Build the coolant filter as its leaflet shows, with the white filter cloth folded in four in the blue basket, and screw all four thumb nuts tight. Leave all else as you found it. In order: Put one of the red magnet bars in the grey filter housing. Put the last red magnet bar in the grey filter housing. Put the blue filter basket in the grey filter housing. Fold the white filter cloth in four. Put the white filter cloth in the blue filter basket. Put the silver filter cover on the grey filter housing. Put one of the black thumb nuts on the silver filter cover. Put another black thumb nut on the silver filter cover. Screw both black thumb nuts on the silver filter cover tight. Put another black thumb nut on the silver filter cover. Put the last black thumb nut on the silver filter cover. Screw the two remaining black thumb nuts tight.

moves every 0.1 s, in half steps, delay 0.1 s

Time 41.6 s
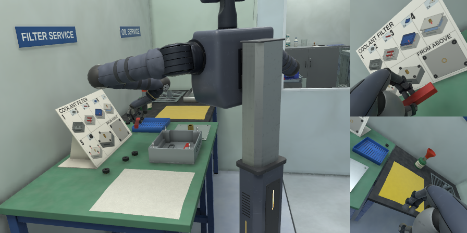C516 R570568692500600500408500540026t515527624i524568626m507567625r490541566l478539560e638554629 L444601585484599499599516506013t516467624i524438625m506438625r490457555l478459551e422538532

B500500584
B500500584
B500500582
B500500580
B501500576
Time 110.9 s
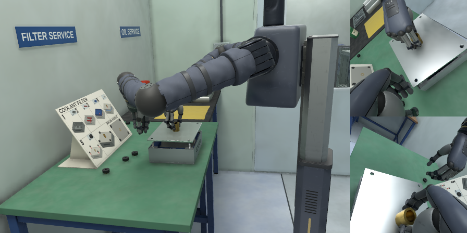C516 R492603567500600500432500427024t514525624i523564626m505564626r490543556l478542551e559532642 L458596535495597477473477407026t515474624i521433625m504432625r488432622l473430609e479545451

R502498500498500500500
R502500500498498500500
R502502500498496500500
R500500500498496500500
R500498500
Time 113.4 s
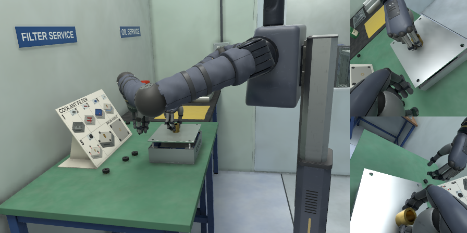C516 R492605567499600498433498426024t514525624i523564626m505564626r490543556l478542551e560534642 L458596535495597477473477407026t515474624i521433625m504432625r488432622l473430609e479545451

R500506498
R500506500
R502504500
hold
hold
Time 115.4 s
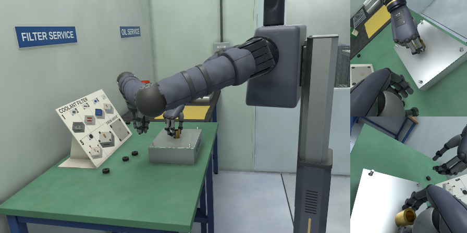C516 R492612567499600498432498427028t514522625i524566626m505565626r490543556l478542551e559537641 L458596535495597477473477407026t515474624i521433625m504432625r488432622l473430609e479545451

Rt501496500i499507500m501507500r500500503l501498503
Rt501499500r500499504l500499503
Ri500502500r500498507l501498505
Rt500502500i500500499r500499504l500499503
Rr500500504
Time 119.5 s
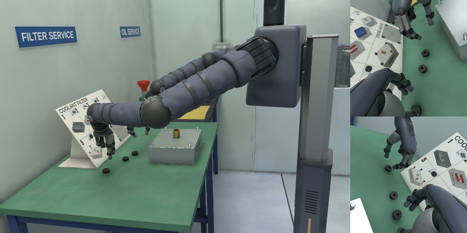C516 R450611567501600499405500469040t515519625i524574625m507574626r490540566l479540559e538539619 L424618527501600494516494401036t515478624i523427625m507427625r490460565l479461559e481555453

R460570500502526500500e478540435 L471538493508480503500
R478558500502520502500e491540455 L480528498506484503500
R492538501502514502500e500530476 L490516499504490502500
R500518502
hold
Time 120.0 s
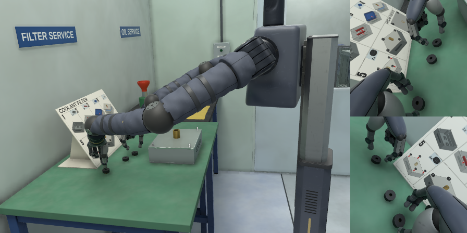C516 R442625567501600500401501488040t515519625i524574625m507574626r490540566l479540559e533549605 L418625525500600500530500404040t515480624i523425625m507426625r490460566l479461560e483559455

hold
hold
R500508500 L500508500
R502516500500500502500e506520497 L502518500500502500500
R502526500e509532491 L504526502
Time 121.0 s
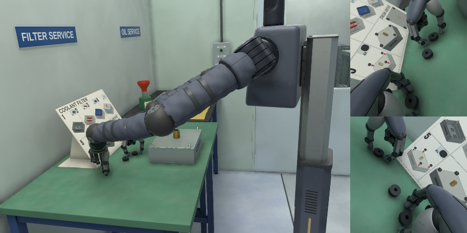C516 R442633567500600500401500488040t515519625i524574625m507574626r490540566l479540559e536557601 L418633525500600500529500404040t515480624i523425625m507426625r490460566l479461560e484562458

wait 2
L500500500
hold
Rt500506500i500495500m500494500 Lt500495500i500504500m500504500
hold
Rt500506500i500495500m500494500 Li500504500m500504500
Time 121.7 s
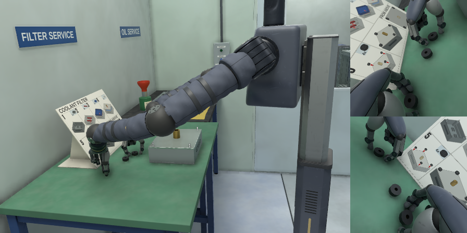C516 R443633567500600500401500488035t515521625i524572625m507571626r490540566l479540559e536558601 L418633525500600500529500404036t515478624i523427625m507428625r490460566l479461560e484563458

Rt500505500i500495500m500494500 Lt500496500i500504500m500504500
Rt500505500i500495500m500494500 Li500504500m500504500
Rt500506499i500495500m500494499 Lt500496500i500504500m500504500
Rt500501499i500495500m500500499 Lt500496500i500504500m500505500
Rt500507499i500498500m499497499 Lt500501500i500504500m500499500
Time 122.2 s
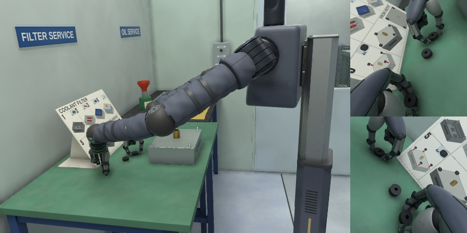C516 R443633567500600500401500488025t515525625i524565626m507565626r490540566l479540559e536558601 L418633525500600500529500404025t515474625i523434625m507433625r490460566l479461560e484563458

Rt501515496i499496498m499493497r500500498l500500499 Lt500497499i500501499m500501499
Rt502522494i498493497m499489496r500500497l500500497 Lt501488497i500503499m499505498r500500498l500500498
Rt502523493i498491497 Lt502481495i499506498m499509497r500500497l501500497
Rt501521494i499490497m500489496r500500497l501500498 Lt501486497i499506499m500507498r500500497
Rr500500497l501501498 Lm500507498r500500497l501499497
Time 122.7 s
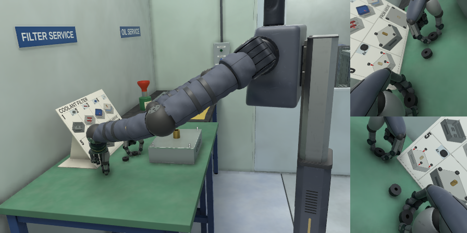C516 R443633567500600500401500488022t516527624i523565625m506564625r490540563l479540557e536558601 L418633525500600500529500404022t515472624i524434625m506434625r490460564l479461557e484563458

Rl500501498 Li499507498r500500497
Rr500500497l500500498 Lt501486496r500500497l500500498
Rl500500498 Li499507498r500500497l500500498
Rr500501497l500501498 Lt501485496m500507497l500500498
R500494500 L500494500i499507498m500508497r500499497l500499498
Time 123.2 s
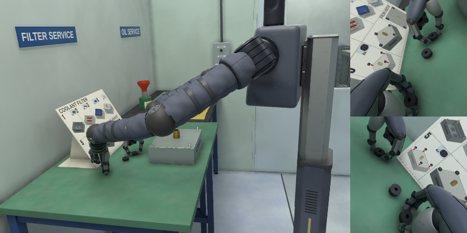C516 R443633567500600500401500488022t515527624i524565625m506564626r491540559l479540553e536558601 L418633525500600500529500404022t515472624i524435625m506434625r490460559l479460554e484563458

R500482500 L500484500t501484495l500499498
R502460500500494500500r499501499l500501498 L502474500500496500500i499508498e496482483
R510434501500486500500 L504468502500490500500r500499499l500499499
R522414504500476500500 L510464505500482500500t501483495l500499499
R535410510500468500500r500502499 L521464508500474500500
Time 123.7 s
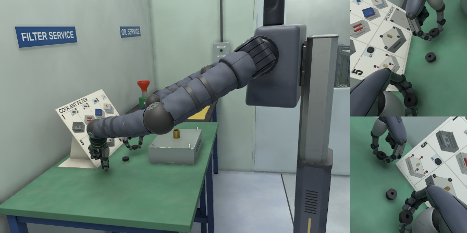C516 R444622567499600500402500481022t515527624i524565625m506564626r490541557l478542551e536554606 L418627526500600500533500406022t515472624i524435625m506434625r490459557l478459551e483560455

R553416513498464500500 L535464514500470500500m500509497r499498499
R566426519498462498500 L546464519502468500500t502482494i498509497
R578440524500462498500e548464579 L556464524502468500500
R588452527500462498500e555470576 L566464527500468498500
R593466530498462498500e565482573 L570462527500468498500
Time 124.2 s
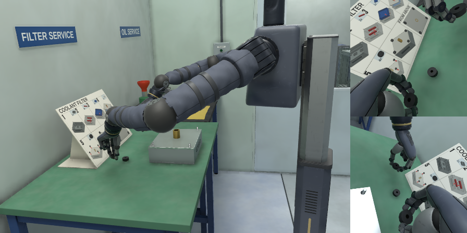C516 R460603571499600501413500450022t515527624i524565625m506564626r490543556l478542550e545544626 L430618530500600500558500418022t515471624i523435625m507434625r490457556l478458551e485555444

R597476532498462498500e568490565 L571462529500468500500
R601484534500462498500e570492559 L575466532500468500500
R603492535500462498500e575498554 L577470532500468498500
R601502532498464498500e578502548 L573474530500468498500
R599508532498464498500e572502540 L569476529498468500500
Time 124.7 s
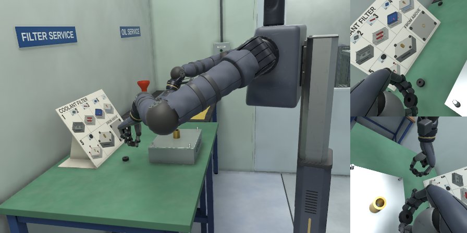C516 R486598580499600501435500424022t515527624i524565625m506564626r490543556l478542550e563541643 L449609538500600501579501439022t515471624i523435625m507434625r490457556l478458551e486556443

R597514530500462498500 L564482527498468500500
R592520527500462498500 L560490524500468498500
R582524522500462498500 L550498519500468498500
R571526517498462498500 L539504516498470500500
R557528512498468498500 L525510511498474500500
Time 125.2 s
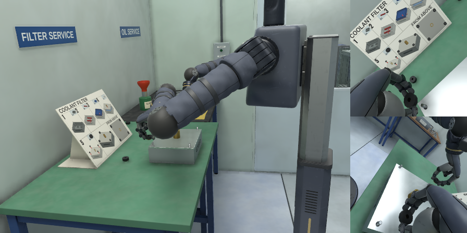C516 R510603587499600501464500407022t515527624i524565625m506564626r490543556l478542550e581542651 L465606544500600500593500464022t515471624i523435625m507434625r490457556l478458551e485563453

R543530508500478498500 L514514505500478498500e501514526
R528524503500488498500 L506512503500486498500
R512512499500494500500 L502504500500494500500m499510496
L500500500
hold
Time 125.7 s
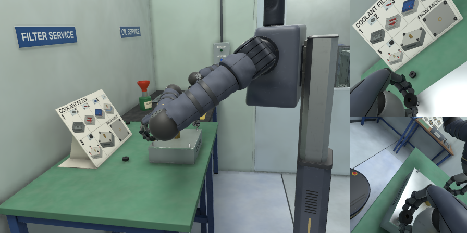C516 R518608588500600500478500402022t515527624i524565625m506564626r490543556l478542550e586545652 L467608545500600500597500478022t515471624i523435625m506434625r490457556l478458551e486566459

hold
R500502500 L498502500
R502504500 L498504498
R502508500 L498508498
R500512498 L500512498
R500516498 L500516500
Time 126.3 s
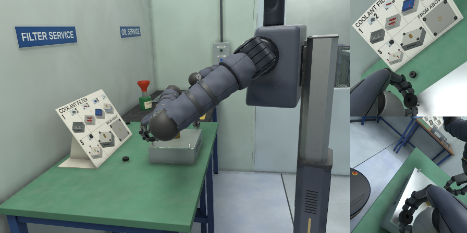C516 R518609589500600500478500402022t515527624i524565625m506564626r490543556l478542550e586545652 L467609545500600500597500478022t515471624i523435625m506434625r490457556l478458551e486567458

R500516500 L500518500
R500514500 L500516500
R500510500500506500500 L502512500500506500500
R500506500500536500500e518492506 L500506500500536500500
R502502502502568500500 L500500500500566500500
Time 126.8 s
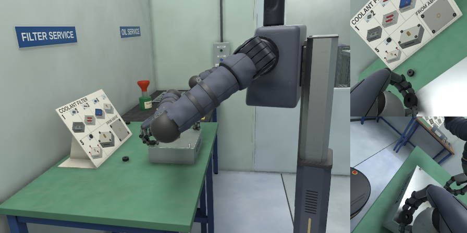C516 R518613588500600500476500403022t515527624i524565625m506564626r490543556l478542550e586547652 L467613545500600500597500476022t515472624i523435625m506435625r490457556l478458551e487568458

R502502500502582500500e547502509 L500498498500582500500
R502502500500584500500e552532499 L500500500500584500500
R502502500498566500500e545542494 L500498500502566500500
R502502500498534502500 L500498500502532500500
R500500500500510500500
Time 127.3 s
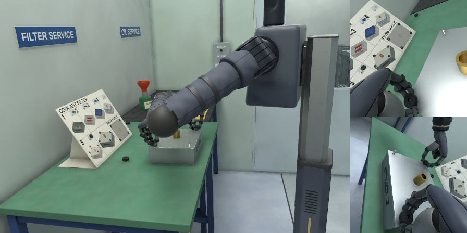C516 R518613588500600500423500436022t514527624i524564625m507564626r490543556l478542550e597550653 L467613545500600499563500423022t516472624i523435625m505435625r490457556l478458551e486558446

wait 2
Rt501511498i499495499m500495498 Lt500491498i500504499m500504499
Rt500501500i500501500m500499500 Lt501500500i500501500m500501500
Rt500499500i500502500m500501500 Lt500501500i500498500m500499500
Rt500498500i500503500m500503500 Lt500502500i500497500m500497500
Rt500497500i500504500m500504500 Lt500503500i500496500m500496500
Rt500493499i500508500m500510499r500499502l500499501 Lt500506500i500494500m500493500r500501502l500501501
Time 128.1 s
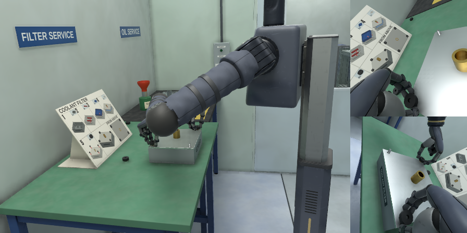C516 R518613588500600500420500440027t514525625i524567625m507566626r490543556l478542550e598551653 L467613545500600500561500421026t516475624i523433625m505433625r490457556l478458551e486558445

Rt501494499i500506500m500508499r500497504l501497503 Lt499506500r501504503l501503503
R500500500t501497500m500505500r500499505l500498504 Lt499504500i500496500m501496500r500501505l500501504
Rm500501500r500499503l501499506 Lr500501504l500501503
Rr500500502l500499505 Lr500499505l500499504
Rr500500502 Ll501501504
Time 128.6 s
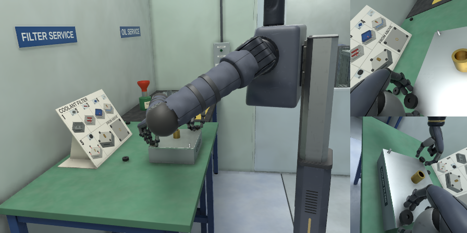C516 R518613588500600500420500440041t515519624i524574625m507575625r490541561l478540555e598551653 L467613545500600500561500420040t515481624i523426625m506426625r490459561l478460555e486558445

Rr500500502l500500502 Lr500500503l501501504
Rr500500502
Rr500500502l501500501 Lr500501501
Rr500500502 Lr500501501
R497500488500498500500r500500502 L488500503
R491500465500494500500 L465500509500494500500r500500501
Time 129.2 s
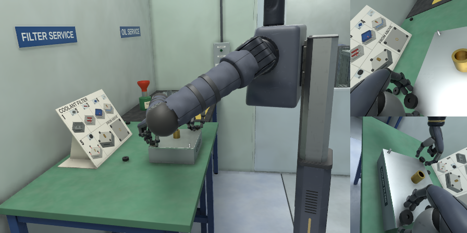C516 R518613588500600500420500440040t515519625i524574625m507575625r490541564l479539559e598551653 L467613545500600500561500421040t515481624i523426625m506426625r490460565l479461560e486558445

R483502452500490500500r500499501 L452500517500490500500
R476500459500490500500 L457500524500490500500e487498531
R468500475500490500500t500506499 L475500532502490500500t501493500
R460500496500490502500t498509499 L494500538502490500500t503491500
R464500516500488502500t496508499 L512500537500490500500t506490500
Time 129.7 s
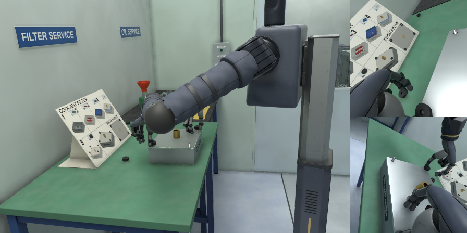C516 R514613579501600500425501434045t518515625i524574625m507575625r490540566l479539559e589555650 L458613549500600500566500425046t510487624i523426625m506426625r490460566l479461560e484558451

R476500534500488502500t493506499 L529500527500488500500t508493500
R498502540500488500500t493500499 L541500510500488500500t510497500
R520502538500490500500t495496500 L543500490500488500500t509503501
R534500524500490500500t498493501 L529502471500488500500t505507501
R542500504500490500500t501491502 L508502457500488500500t501509501
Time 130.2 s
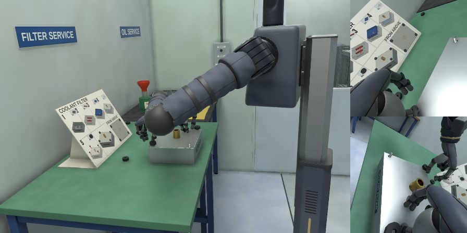C516 R510613586500600500432500427032t512528622i524574625m507575625r490540566l479539559e588552651 L464613554500600500573500432031t519472623i523426625m506426625r490460566l479461560e484561455

R538500484500488500500t503493501 L488502459500490500500t498508501
R529502469500488498500t507495501 L469502467498490500500t495508501
R514502459500490498500t509499501 L460500482498490500500t493505500
R494500457498490500500t509504501 L454500499500488502500t492498500
R475500467498490500500t507508500 L462500518500488502500t491491500
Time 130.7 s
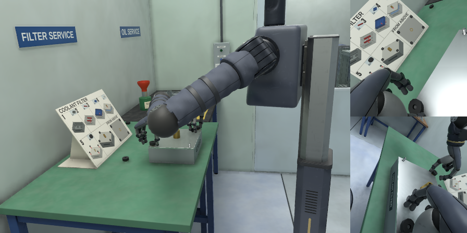C516 R518613583500600501439501421048t512511624i524574625m507575625r490540566l479539559e591552651 L462613546501600499579499439050t524491625i523426625m506426625r490460566l479461560e485561450

R463500486500490500500t503510500 L476500534500490502500t491483499e490502539
R463502508500490500500t499508499 L498500540502490500500t496479499
R471502527500488500500 L520498538502490500500t504480499
R490502539500488500500t493500500 L536500522500488500500t508488500
R510502543500490500500t492495501 L544500504500490500500t509495501
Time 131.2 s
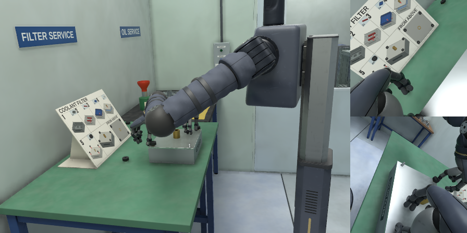C516 R510613580500600500448500414032t521528623i524574625m507575625r490540566l479539559e583552649 L458613552500600500585500448031t506472622i523426625m506426625r490460566l479461560e484563458

R529504535500490500500t493490501 L536502482500490500500t508504502
R542504518500490500500t497486502 L522504464500488500500t507511503
R545502494500488500500t501487502e523494508 L504504456500488500500t504518504
R539500474500488498500t505491501e510496505 L486504456498488500500t498524504
R524498462500490498500t507497501e492500499 L473506465498488500500t492528505
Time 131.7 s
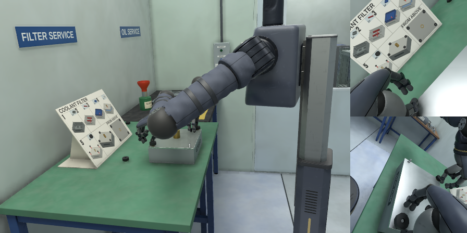C516 R516614586500600500456500410043t509517624i524574625m507575625r490540566l479539559e589551651 L463613549499600501589501455020t526461620i523426625m506426625r490460566l479461560e485564455

R502498456500490500500t506501500 L462508476496488498500t486530504
R482498460500490500500t504504500 L465510490496490498500t478529503
R469500473500490500500t501507500 L477512506496490500500t475527502
R463498492500490500500t497510499 L497512514498492500500t475524501e495504530
R464498514500488502500t494509499 L518512516498492500500t478521499
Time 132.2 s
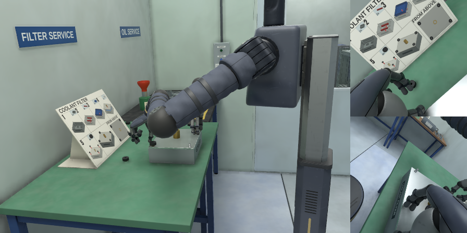C516 R517614577501600500464500407047t523512625i524574625m507575625r490540566l479539559e583552649 L456612549500600501594500466038t526479624i523426625m506426625r490460566l479461560e485564458

R474498534502488502500t488507499 L533512509498492500500t481519498
R494500544502488502500t490498500 L544512498498492500500t485520498
R519504546500490500500t490492501 L553512477498492500500
R544504545500490500500t495489502 L559512458496492500500t491527499
R545500533500492500500t499489502 L547510451496494500500t489529499
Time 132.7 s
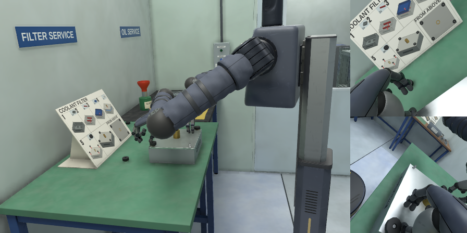C516 R512614584500600500474500403032t512528623i524574625m507575625r490540566l479539559e582552649 L461612551500600502597500474033t514474623i523426625m506426625r490460566l479461560e485566462

R525498511t502494501 L519502468t495509498
Rt504499500 Lt508487501
R494504503t504501500 Lt510482501
Rt503502500 Lt508485501
hold
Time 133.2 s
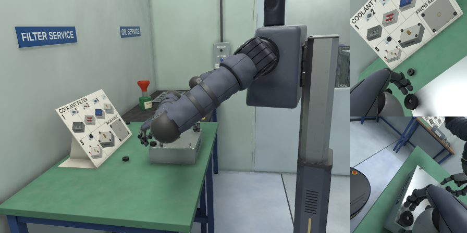C516 R518614588500600500477500403041t514518624i524574625m507575625r490540566l479539559e588551651 L466614545500600500597500477047t511488624i523426625m506426625r490460566l479461560e487568458

hold
L504496496500498500500
Lt501499500
hold
R500500500
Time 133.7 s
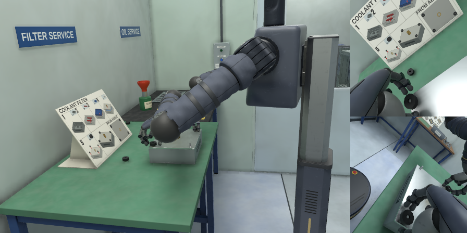C516 R518614588500600500477500403040t515519624i524574625m507575625r490540566l479539559e588551651 L467613545500600500597500478040t515481624i523426625m506426625r490460566l479461560e487568458

hold
R502500496 L498500498
R510500479 L481500488
R518500460 L462500478
R511498449 L453498483
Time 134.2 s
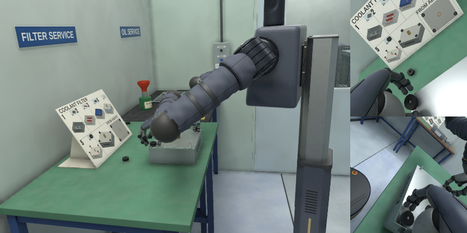C516 R519614587500600500477500403040t515519624i524574625m507575625r490540566l479539559e588551651 L466613544500600500597500478040t515481624i523426625m506426625r490460566l479461560e487567457

R497498451e471502491 L452498497e492484499
R476500463 L462500520t500492499e490490521
R460500480t498506499 L474500540t503490499
R457500506 L499500546t505491500
R463500528t495501499 L524500545t509494500
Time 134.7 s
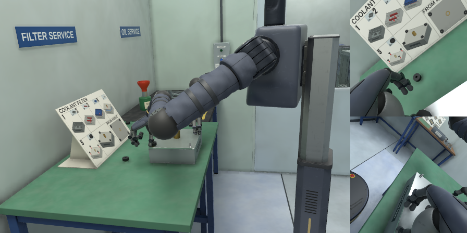C516 R517613576500600500477500403039t519521624i524574625m507575625r490540566l479539559e581552648 L456613545500600500597500478041t508482623i523426625m506426625r490460566l479461560e485565458

R482502542t496497500 L542500526t508500501
R503502547t497494501 L550502505t506505501
R525502535t499493501 L538500478t502507501
R538500518t501492501 L522500462t499507501
R543500496t504494501 L498500458t497506501
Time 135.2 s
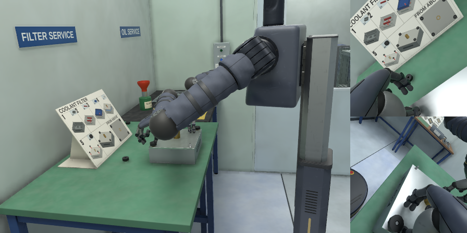C516 R513614585500600500477500403037t510522623i524574625m507575625r490540566l479539559e582552649 L464613549500600500597500478035t520476624i523426625m506426625r490460566l479461560e486568462

R540500478t507498501 L478500462t494505501
R522500462t508502501 L462500476t492501500e494482479
R500500456t507506500 L452500495t492495499
R475502465t503507500 L458500520t494491499
R462502482t500507500 L472500539t499488499
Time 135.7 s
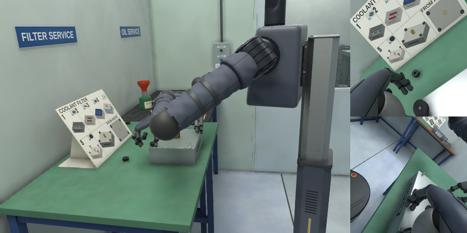C516 R521613579500600500477500403046t517514625i524574625m507575625r490540566l479539559e585552650 L460613542500600499597500478049t513490625i523426625m506426625r490460566l479461560e486565455

R459502508t497505500 L497498546t504489500
R463500528t494502500 L522498544t508492500
R482500540t494498500e500490504 L541500528t509498501
R503502549t494494500 L549502509t509505502
R526502541t497492500 L540502482t506510502
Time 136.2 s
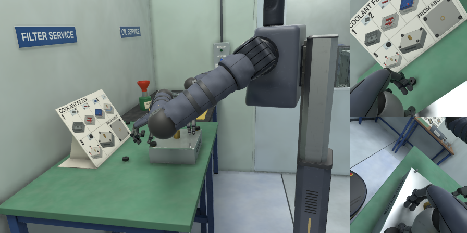C516 R512613580500600500477500403032t516527624i524574625m507575625r490540566l479539559e579553648 L459613550500600500597500478028t513469622i523426625m506426625r490460566l479461560e485567463

R542502522t501490501 L526502462t502513502
R545500496t504492501 L503502454t497513501
R541500476t507495501 L480500458t494511501
R520500462t507501500 L462500474t493505500e494482477
R498500458t505505500 L452500497t492499500
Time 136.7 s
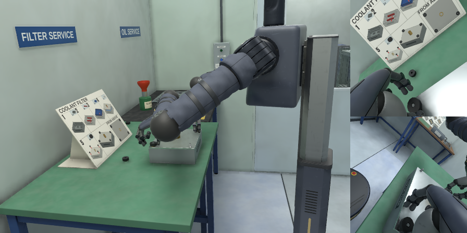C516 R520614584499600500477500403047t512512624i524574625m507575625r490540566l479539559e587552650 L464613543500600500597500478046t521487625i523426625m506426625r490460566l479461560e487567456

R477500468t502506500 L460500522t494494500
R462500482t499507500 L474498540t497489500
R459502506 L497498546t503487500
R463502526t494502500 L517498546t510486500
R482502542t494499500e502490504 L535498534t514486501
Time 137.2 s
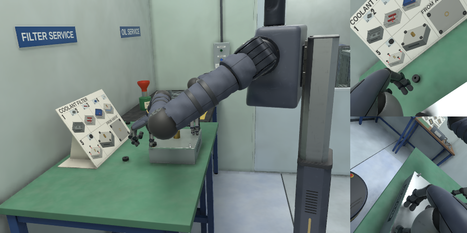C516 R515613576500600500477500403038t520522624i524574625m507575625r490540566l479539559e580554647 L457613546500600499597499478048t500489623i523426625m506426625r490460566l479461560e485566460

R503502553t495496500 L546498523t520487501
R527502553t497495500 L544496504502500500500t524492502
R544502547t499495500 L535498490t526498503
R537500530500500500500t502495500 L516498482t526506504
Rt503498500 L496498479t524512504
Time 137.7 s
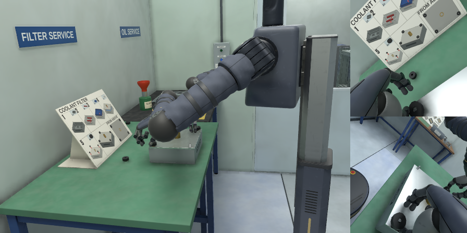C516 R517614588500600500477500403040t512519624i524574625m507575625r490540566l479539559e587551651 L463613544499600499597500477022t505463620i523426625m506426625r490460566l479461560e486567457

Rt502500500 L479500492t523517503e495486487
Rt502501500 L469500507t520518502
R500502502 L473500529t516515501
Rt501501500 L485500547t513509500
L506500555t513503499
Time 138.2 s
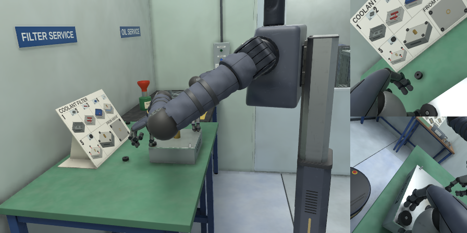C516 R518613588500600500477500403041t515518624i524574625m507575625r490540566l479539559e588551651 L456613542500600499597500477043t519484625i523426625m506426625r490460566l479461560e485564456

L527500555t517499499
L544500543t522496500
L555500528t526497500
L561500508t529502501
L561502490
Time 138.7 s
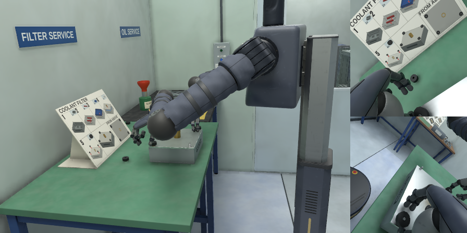C516 R517614588500600501477501403041t515519624i524574625m507575625r490540566l479539559e587551651 L459613546499600498597500477033t506474622i523426625m506426625r490460566l479461560e485566461

L551502493t527517502
Lt524515500
L504500502t495503500
L496502498t486498501
R494500495 L497502494t486496501
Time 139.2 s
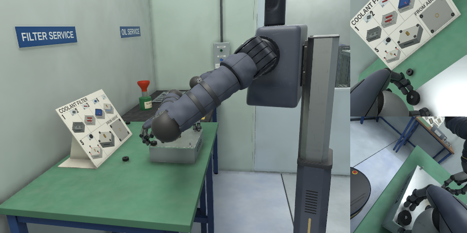C516 R519614589500600500477500403041t515519624i524574625m507575625r490540566l479539559e588551651 L468613545500600500597500477044t533485624i523426625m506426625r490460566l479461560e487568458

R498498496500498500500 L500498496t489497500e496492498
hold
R502500502
R502502502 L500502504
R504500502 L499502506
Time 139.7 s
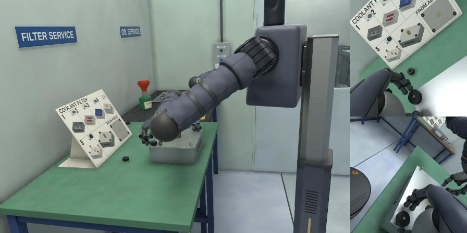C516 R518613588500600500478500402041t515519624i524574625m507575625r490540566l479539559e587551651 L468613544500600500597500477040t515481624i523426625m506426625r490460566l479461560e487567457

R504500502 L499500506
R506500503 L501498508
R508500505 L503498510
R506500505 L501500508
R504500502 L499500506
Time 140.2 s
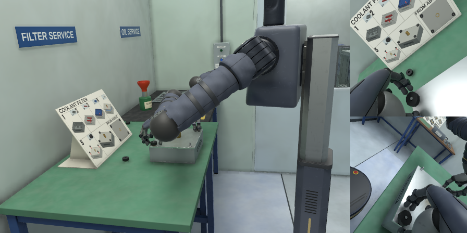C516 R519614589500600500478500402041t515519624i524574625m507575625r490540566l479539559e588551651 L468613546500600500597500477040t515481624i523426625m506426625r490460566l479461560e486567459

L500500502
hold
hold
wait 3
L498502500
hold
